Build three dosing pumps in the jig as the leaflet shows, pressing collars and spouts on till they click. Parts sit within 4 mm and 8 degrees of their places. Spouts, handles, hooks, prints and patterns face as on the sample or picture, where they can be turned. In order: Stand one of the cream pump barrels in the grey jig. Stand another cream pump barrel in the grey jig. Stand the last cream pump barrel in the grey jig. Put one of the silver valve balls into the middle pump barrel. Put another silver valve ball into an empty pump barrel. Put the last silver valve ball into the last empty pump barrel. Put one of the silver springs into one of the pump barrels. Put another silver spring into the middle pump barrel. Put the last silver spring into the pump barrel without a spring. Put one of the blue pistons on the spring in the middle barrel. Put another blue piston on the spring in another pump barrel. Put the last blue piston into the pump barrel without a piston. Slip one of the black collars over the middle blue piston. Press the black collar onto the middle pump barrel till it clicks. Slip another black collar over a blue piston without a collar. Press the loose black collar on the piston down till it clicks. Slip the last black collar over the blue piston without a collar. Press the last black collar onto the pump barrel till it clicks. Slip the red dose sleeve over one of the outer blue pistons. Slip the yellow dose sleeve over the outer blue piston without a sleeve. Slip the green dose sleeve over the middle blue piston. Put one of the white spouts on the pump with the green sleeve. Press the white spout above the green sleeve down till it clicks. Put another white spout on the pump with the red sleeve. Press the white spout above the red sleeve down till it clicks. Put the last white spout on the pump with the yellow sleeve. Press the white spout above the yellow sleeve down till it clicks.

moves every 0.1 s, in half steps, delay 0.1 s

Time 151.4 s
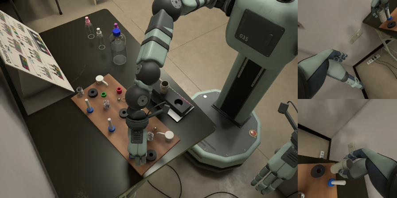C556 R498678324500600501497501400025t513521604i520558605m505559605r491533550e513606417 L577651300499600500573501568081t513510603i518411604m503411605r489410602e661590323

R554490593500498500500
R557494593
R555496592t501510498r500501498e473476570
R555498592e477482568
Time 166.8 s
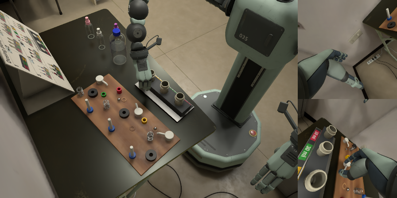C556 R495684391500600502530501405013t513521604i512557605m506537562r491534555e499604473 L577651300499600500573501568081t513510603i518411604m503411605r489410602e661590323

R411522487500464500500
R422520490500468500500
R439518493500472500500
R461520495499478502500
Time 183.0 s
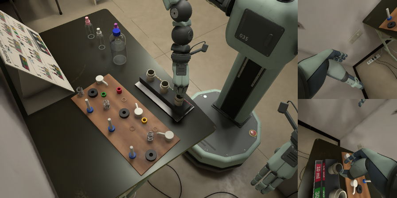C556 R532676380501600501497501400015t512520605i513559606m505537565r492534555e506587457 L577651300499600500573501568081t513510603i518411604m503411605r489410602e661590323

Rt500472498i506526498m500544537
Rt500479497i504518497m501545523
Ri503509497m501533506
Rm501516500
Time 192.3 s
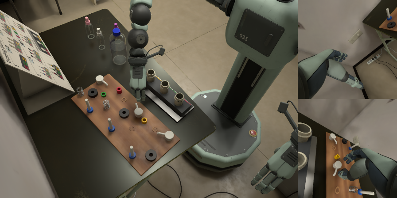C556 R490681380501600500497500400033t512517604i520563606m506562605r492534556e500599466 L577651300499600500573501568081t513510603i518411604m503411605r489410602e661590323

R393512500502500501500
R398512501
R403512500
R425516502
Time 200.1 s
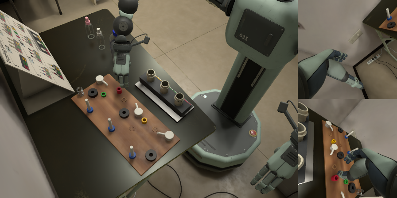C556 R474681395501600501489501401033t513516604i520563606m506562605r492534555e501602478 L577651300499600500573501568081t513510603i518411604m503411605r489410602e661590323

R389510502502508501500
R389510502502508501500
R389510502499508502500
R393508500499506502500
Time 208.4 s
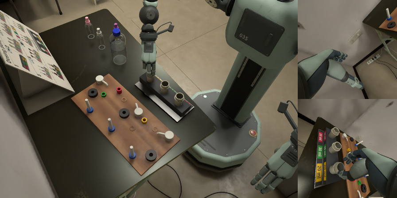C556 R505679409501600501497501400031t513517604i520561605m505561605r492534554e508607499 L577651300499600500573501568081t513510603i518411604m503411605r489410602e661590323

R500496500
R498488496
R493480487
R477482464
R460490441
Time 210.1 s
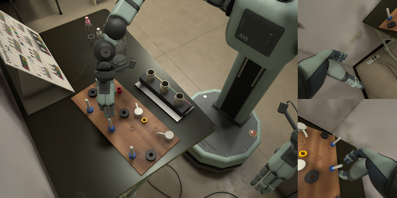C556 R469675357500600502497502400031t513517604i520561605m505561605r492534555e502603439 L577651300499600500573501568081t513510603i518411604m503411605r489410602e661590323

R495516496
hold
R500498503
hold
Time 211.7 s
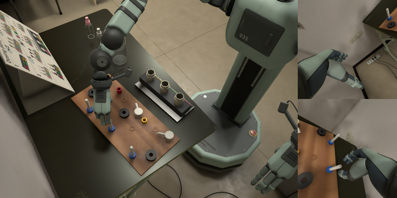C556 R468681355500600501497501400027t513520604i520559605m505559605r492534555e502607437 L577651300499600500573501568081t513510603i518411604m503411605r489410602e661590323

R500540503t500499500i500499500m500499500
R502526501t500501500
R502512501t501510498i499495499m500495499r500500499
Rt502521493i498490497m500490496r500500497
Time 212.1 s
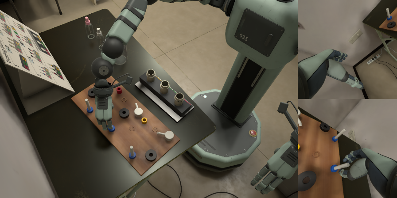C556 R468690355499600502498502400023t513522604i520557605m505557605r492534555e501612435 L577651300499600500573501568081t513510603i518411604m503411605r489410602e661590323

Rt500499501i500501501m500501501r500500501
hold
Rt499487504r500500502
Rt499494501
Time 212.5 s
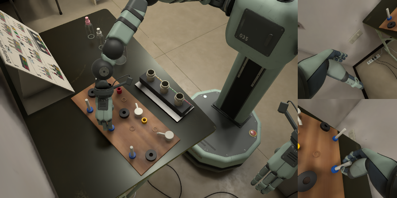C556 R468690355499600502498502400018t513525604i520556606m505556605r492534555e501612435 L577651300499600500573501568081t513510603i518411604m503411605r489410602e661590323

Rt500498500
Rt500504500i500497500m500498500
Rt500506500i500494500m500494500
Ri500493500
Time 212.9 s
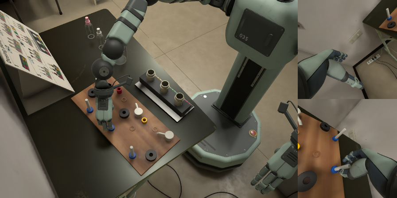C556 R468690355499600502498502400018t513524605i520554606m505555606r492534556e501612435 L577651300499600500573501568081t513510603i518411604m503411605r489410602e661590323

Rt500505500i500493500m500494500
Rt500505500i500493500m500494500
Rt500505500i500493500m500494500
Rt500505499i500493499m500494499
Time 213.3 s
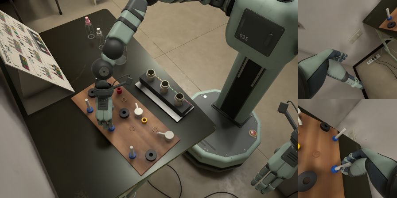C556 R468690355499600502498502400006t513529605i520547606m505548606r492534556e501612435 L577651300499600500573501568081t513510603i518411604m503411605r489410602e661590323

Rt500504499i499497499m500498499
R502498504t500506498i499498498m500498498r500500498
R505484507
R511470511r500500497
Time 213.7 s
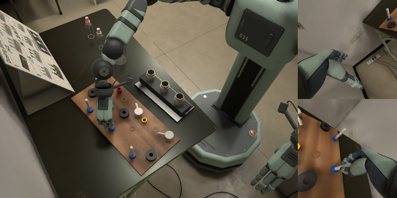C556 R468689355499600502498502400004t513530605i520546606m505547606r492534554e501611435 L577651300499600500573501568081t513510603i518411604m503411605r489410602e661590323

R535464527e495468542
R560466547
R573464560r500501498
R577462563
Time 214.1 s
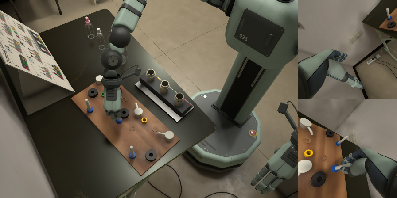C556 R479682363499600502497502400004t513530605i520546605m505547606r492534552e500602448 L577651300499600500573501568081t513510603i518411604m503411605r489410602e661590323

R579464565
R580466563
R580464563
R580462563
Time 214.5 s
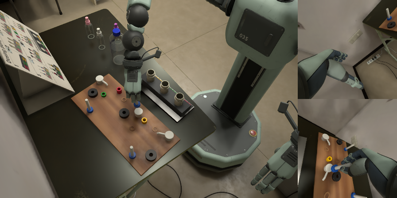C556 R495674376499600502497502400004t513530605i520546605m505547605r492535551e503594463 L577651300499600500573501568081t513510603i518411604m503411605r489410602e661590323

R579464565e513486568
R579464565e515490565
R576466559
R566474552500500500500
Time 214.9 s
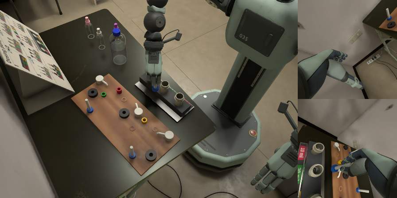C556 R512666389499600502497502400004t513530605i520546605m505547605r492535551e506590477 L577651300499600500573501568081t513510603i518411604m503411605r489410602e661590323

R546494536
R526512523
R511514509
R503506502
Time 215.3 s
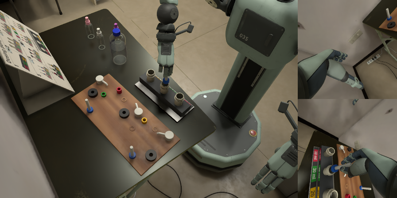C556 R519667394499600502497502400004t513530605i520546605m505547605r492535551e507590481 L577651300499600500573501568081t513510603i518411604m503411605r489410602e661590323

hold
hold
hold
hold
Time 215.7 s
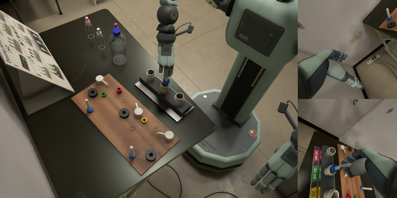C556 R519667394499600502497502400004t513530605i520546605m505547605r492535551e507590481 L577651300499600500573501568081t513510603i518411604m503411605r489410602e661590323

hold
R501500498
hold
hold
hold
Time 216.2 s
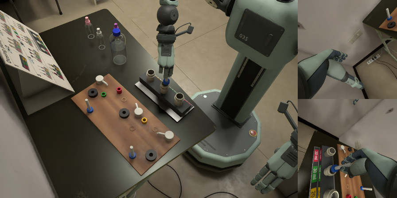C556 R519667393499600502497502400004t513530605i520546605m505547605r492535551e507590481 L577651300499600500573501568081t513510603i518411604m503411605r489410602e661590323

R499506507499500502500
R498512509
R498514506499500502500
R500510503
R500506503t501505499
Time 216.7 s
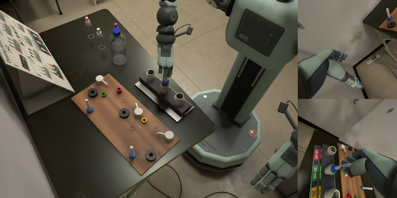C556 R518670394498600501497501400004t513530605i520546605m505547605r492535551e507592481 L577651300499600500573501568081t513510603i518411604m503411605r489410602e661590323

hold
hold
hold
hold
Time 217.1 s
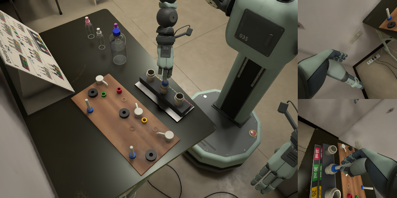C556 R518670394498600501497501400004t513530605i520546605m505547605r492535551e507592481 L577651300499600500573501568081t513510603i518411604m503411605r489410602e661590323

R502510501t501509497i499496499m500495498
R502522501t501511496i499495499r500501498
R500528500t501511496m499494498
R499526502i498494498
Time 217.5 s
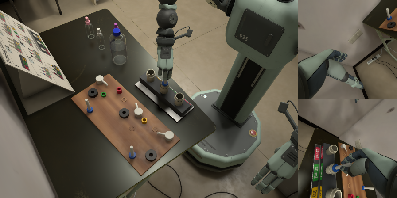C556 R518673394498600501497501400003t513531604i521546606m506547605r492535550e505594480 L577651300499600500573501568081t513510603i518411604m503411605r489410602e661590323

R500522503r500500498
R500518503
hold
hold
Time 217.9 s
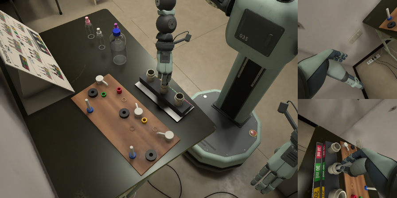C556 R518677394498600501497501400002t513531604i520545606m504546605r492536547e504595479 L577651300499600500573501568081t513510603i518411604m503411605r489410602e661590323

hold
hold
hold
hold
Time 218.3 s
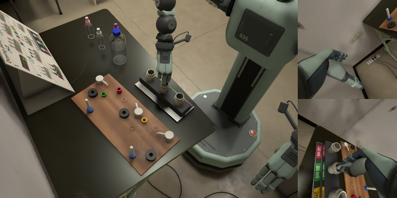C556 R518677394498600501497501400002t513531604i520545606m504546605r492536547e504595479 L577651300499600500573501568081t513510603i518411604m503411605r489410602e661590323

hold
hold
hold
hold
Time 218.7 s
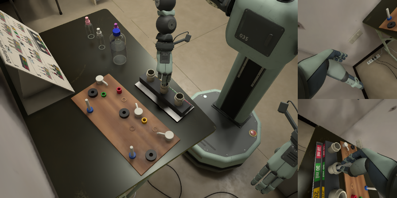C556 R518677394498600501497501400002t513531604i520545606m504546605r492536547e504595479 L577651300499600500573501568081t513510603i518411604m503411605r489410602e661590323

hold
hold
hold
hold
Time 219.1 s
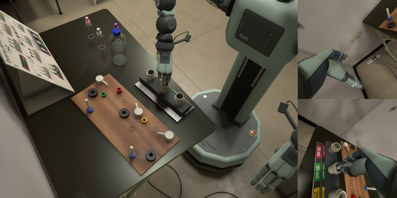C556 R518677394498600501497501400002t513531604i520545606m504546605r492536547e504595479 L577651300499600500573501568081t513510603i518411604m503411605r489410602e661590323

Rt500506498i500497499m500498499
Rt500501500i500499500m500499500
Rt500499500i500501500m500501500
hold
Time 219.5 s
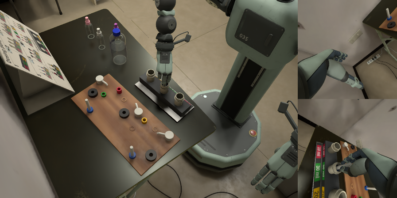C556 R518677394498600501497501400004t513530605i520546606m504547606r492536547e504595479 L577651300499600500573501568081t513510603i518411604m503411605r489410602e661590323

Rt500499500i499502500m500501500
Rm500502500
Rt500496500i500505500m500505500
Rt500492500i500511499m500510500r500499504
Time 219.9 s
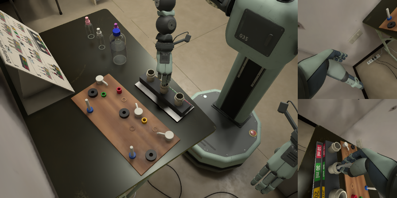C556 R518677394498600501497501400007t513528605i519548606m504548606r492536547e504595479 L577651300499600500573501568081t513510603i518411604m503411605r489410602e661590323

Rr500498505
Rt500497500i500506500m501505500r500498505
Ri500501500m501501500r500499504
Rr500500503
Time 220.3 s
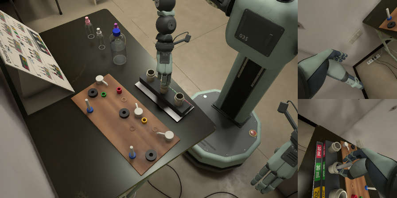C556 R518678394498600501497501400023t513522605i520558605m505557606r492534552e504595479 L577651300499600500573501568081t513510603i518411604m503411605r489410602e661590323

R502490501
R502474501
R502456501r500500501
R501442498
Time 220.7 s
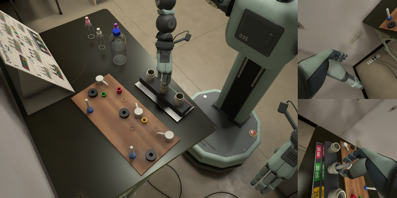C556 R518674394498600501497501400022t513522605i519557605m505557605r492534555e506593480 L577651300499600500573501568081t513510603i518411604m503411605r489410602e661590323

R492450478
R474478442
R461502411
R455512399e485502399
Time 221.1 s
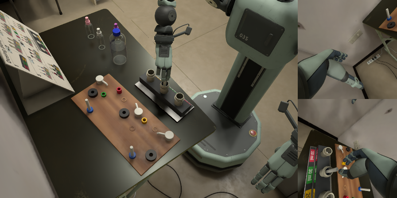C556 R515666389498600501497501400022t513522605i519557605m505557605r492534555e507589476 L577651300499600499573501568081t513510603i518411604m503411605r489410602e661590323

R455514399498500499500
R457512403498500499500
R456510404
R457510403498500499500
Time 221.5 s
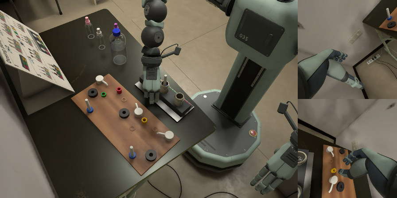C556 R505669367499600501497501400022t513522605i519557605m505557605r492534555e505590455 L577651300499600500573501568081t513510603i518411604m503411605r489410602e661590323

R455512401
R454512400
R454512406
R456512410
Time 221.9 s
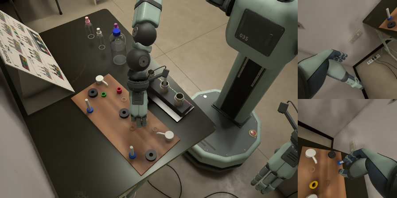C556 R494673343500600501498501400022t513522605i519557605m505557605r492534555e508598430 L577651300499600500573501568081t513510603i518411604m503411605r489410602e661590323

R464516426500502500500
R479522456
R490522484
R494510501497500500500
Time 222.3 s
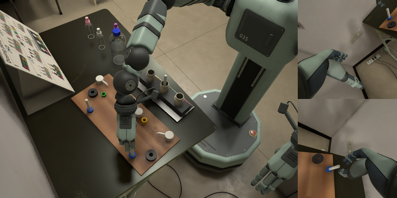C556 R488677330501600502497502400022t513522605i519557605m505557605r492534555e512607417 L577651299499600500573501568081t513510603i518411604m503411605r489410602e661590323

hold
R500498503
hold
R502506501
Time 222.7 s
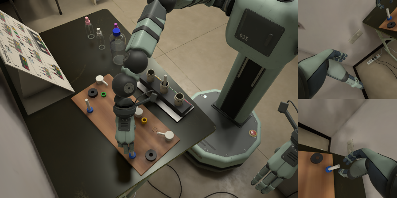C556 R488678330501600501498501400022t513522605i519557605m505557605r492534555e512608418 L577651300499600500573501568081t513510603i518411604m503411605r489410602e661590323

R504518498500500503500
R507532498
R506542499
R500544503
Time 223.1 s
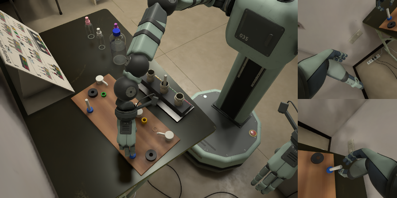C556 R489683329499600501498501400022t513522605i519557605m505557605r492534555e512611416 L577651300499600500573501568081t513510603i518411604m503411605r489410602e661590323

R499534504
R500522503
hold
hold
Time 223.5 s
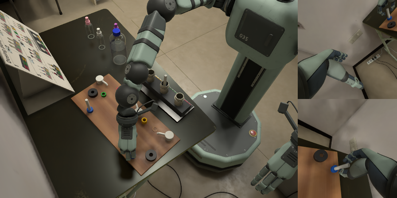C556 R489690329499600501498501400022t513522605i519557605m505557605r492534555e512614415 L577651300499600500573501568081t513510603i518411604m503411605r489410602e661590323

hold
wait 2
R501498506
hold
R499498504
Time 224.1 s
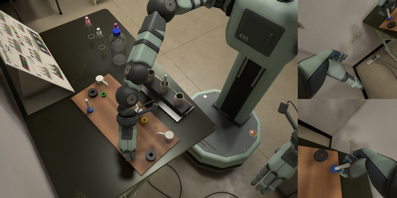C556 R489690329499600501498501400022t513522605i519557605m505557605r492534555e512614415 L577651300499600500573501568081t513510603i518411604m503411605r489410602e661590323

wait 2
Rt500502500i500499500m500498500
Rt500505500i500496500m500495500
Rt500505500i500496500m500494500
Rt500505500i500495500m500494500
Rt500505500i500495500m500494500
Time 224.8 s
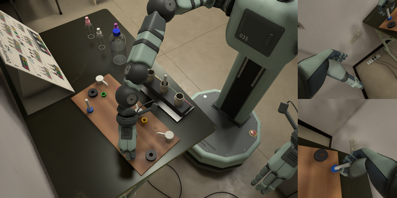C556 R488690329499600501498501400014t513526605i519553605m505552606r492534555e512614415 L577651300499600500573501568081t513510603i518411604m503411605r489410602e661590323

Rt500505500i500495500m500494500
Rt500505500i500495500m500494500
Rt499501500i500495500m500499500
Rt500504499i500499500m500498499
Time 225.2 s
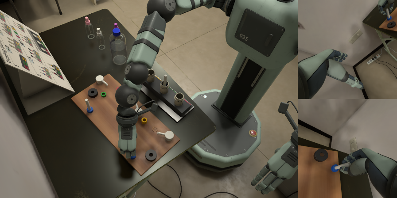C556 R488690329499600501498501400005t513530605i520549606m506546606r492534555e512614415 L577651300499600500573501568081t513510603i518411604m503411605r489410602e661590323

Rt500507498i500499499m500497498r500500498
R502498504
R504486508t500508498i500497499m499495498r500500497
R509472515t500507498
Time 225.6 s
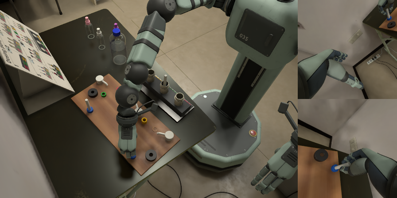C556 R489690329499600501498501400004t513530605i520549605m506546606r492534554e512613416 L577651300499600500573501568081t513510603i518411604m503411605r489410602e661590323

R527464537e483460538
R550464559i499496499m500497499r500501499e473450560
R560462575
R565462582
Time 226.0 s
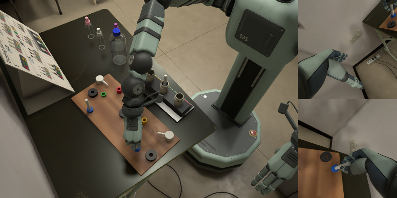C556 R494684335499600501497501400003t513531605i521549606m505545606r492534552e508606424 L577651300499600500573501568081t513510603i518411604m503411605r489410602e661590323

R568464581
R568464581
R568464581
R568464581
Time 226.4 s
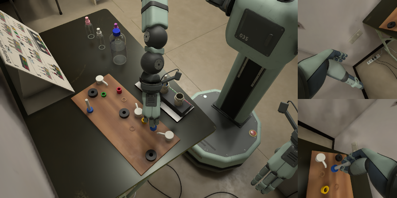C556 R510675354499600501497501400003t513531605i521548606m505545606r492535552e506591443 L577651300499600500573501568081t513510603i518411604m503411605r489410602e661590323

R565464582e503470564
R565466582
R562468577
R557472570
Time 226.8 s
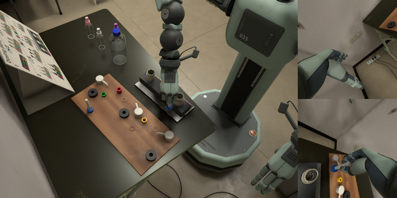C556 R524667371499600501497501400003t513531605i521548606m505545606r492535552e508585457 L577651300499600500573501568081t513510603i518411604m503411605r489410602e661590323

R542490551
R525510530
R509516512
R502508504
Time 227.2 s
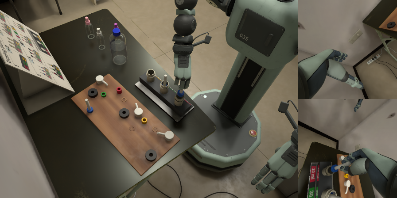C556 R532666380499600501497501400003t513531605i521548606m505545606r492535552e509583460 L577651300499600500573501568081t513510603i518411604m503411605r489410602e661590323

hold
hold
hold
hold
